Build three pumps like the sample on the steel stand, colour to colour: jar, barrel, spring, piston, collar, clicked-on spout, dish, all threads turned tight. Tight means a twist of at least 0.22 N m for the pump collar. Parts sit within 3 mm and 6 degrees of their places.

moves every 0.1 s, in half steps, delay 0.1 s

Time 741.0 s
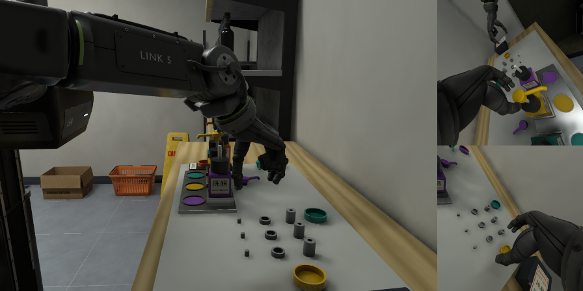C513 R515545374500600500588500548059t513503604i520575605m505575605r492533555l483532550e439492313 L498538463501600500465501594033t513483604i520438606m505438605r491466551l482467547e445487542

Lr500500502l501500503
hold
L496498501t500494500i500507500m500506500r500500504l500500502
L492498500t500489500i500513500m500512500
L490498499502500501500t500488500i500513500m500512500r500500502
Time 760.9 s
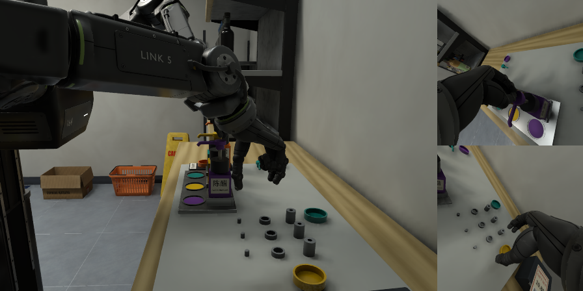C513 R515545374500600500588500548059t513503604i520575605m505575605r492533555l483532550e439492313 L500538438500600500443500418000t513463602i519454604m505454603r492466555l482467549e456458478

L498506501t499508503i501497501m500497502r500500501l501500501
L498510501
L497510503r500500502l500500502
L497512503r500500501
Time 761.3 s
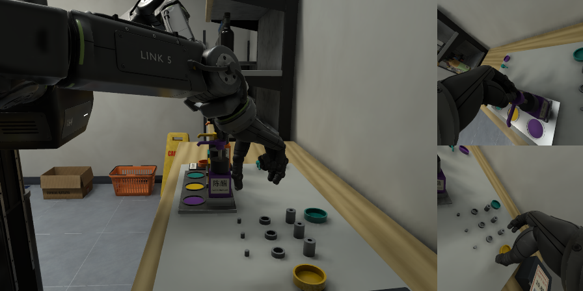C513 R515545374500600500588500548059t513503604i520575605m505575605r492533555l482532550e439492313 L500539438500600500443500418001t513466604i520453605m505453605r492466555l482467550e457458478

L497516503t500504501
L499522502t500505501i500497501m501498501
L499524502e511520497
Lt500506501i501496501e511518499
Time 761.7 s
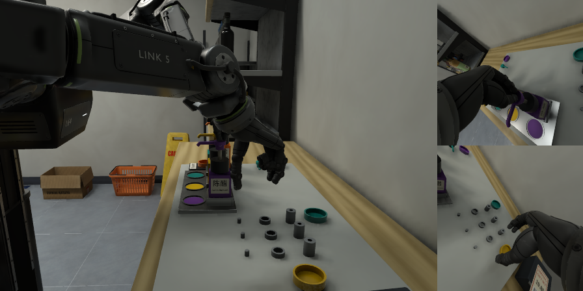C513 R515545374500600500588500548059t513503604i520575605m505575605r492533555l483532550e439492313 L500540438501600500443500418001t513467604i520454605m505453604r492466555l482467550e457459478

Lm501497501
Lt500506502i501495502m500496502
Lt500507502
Lt500499500i500499500m500500501
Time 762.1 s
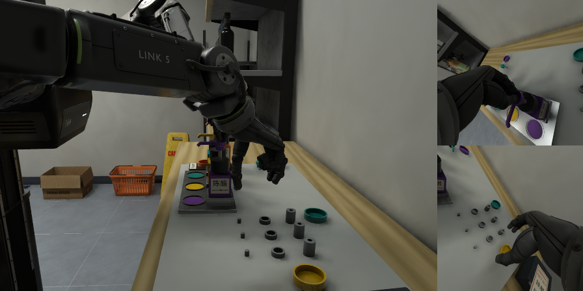C513 R515545374500600500588500548059t513503604i520575605m505575605r492533555l482532550e439492313 L500540438501600500443500418001t513467603i520454604m505453604r492466555l482467550e458459478

Lt501491497i499504499m500504499r500500498l500500498
L497518503t502487495i499505498m499506498
Lr500500497l501500498
L496514501t501493497m500502499l501499498
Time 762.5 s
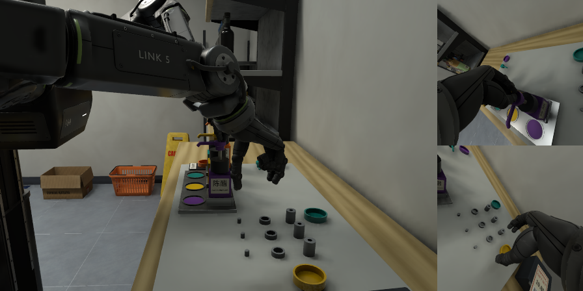C513 R515545374500600500588500548059t513503604i520575605m505575605r492533555l483532550e439492313 L500540438501600500443500418000t513463602i519456603m505457603r492466554l482467548e458460478

L494510500t501496499i500501500m501500500r500500498
L494508500t501498499i500500501m500499500r500500498l500500498
Lt500499500i500499501r500500498l500500498
L496506501t500501501i500498501m500498501r500500498
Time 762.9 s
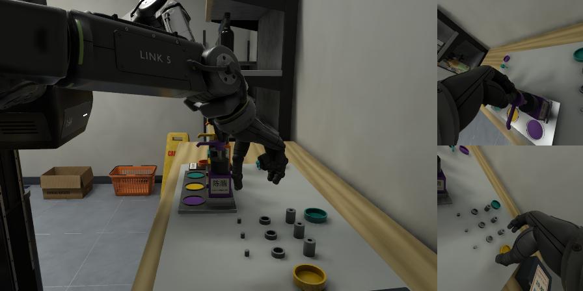C513 R515545374500600500588500548059t513503604i520575605m505575605r492533555l482532550e439492313 L500540438500600500443500418000t513464602i519456603m505456603r492466551l482467546e458459478

L496504501t500502501r500499498
L496502501i501497501m500498501r500499499l500499499
L496500501t500503501m500498501r500499500l500499500
L496500501500500500500t500503501r500500501l500500501e496496493
L498498501t500503501i500498501r500500502l500501502
L498496501t500503501i500498501m500498501r500500502l500501502
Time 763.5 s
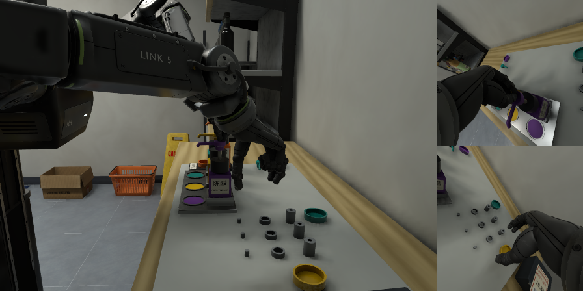C513 R515545374500600500588500548059t513503604i520575605m505575605r492533555l482532550e439492313 L500540438500600500443500418000t513465603i520455604m505454604r492466550l482466545e457459478

Lt500503501r500500502l500500502
L497492503r500500502
L497490503t500503501i500498501r500501504l501500503
L497490503m500499500r500501502l501501502
